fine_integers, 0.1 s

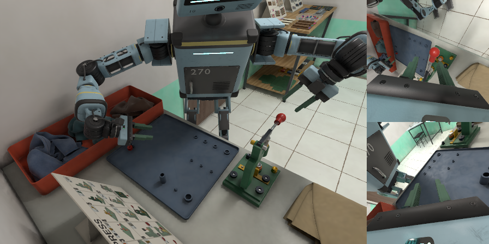R 420 -270 140, -28 87 -40, 94 17 -28, 38. L 429 258 284, -15 -51 -85, 55 67 -50, 47. Base. Camera 1027 -79 701, -77 -6 -64, -4 100 -5
42002,-26991,14038,-14415,-14324,-6077,3788,42859,25793,28368,9226,28544,-8646,4722,0,0,0

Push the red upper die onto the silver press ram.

41012,-30277,11611,-12745,-16594,-5433,3788,42863,25807,28313,9215,28565,-8643,4722,6,26,-1
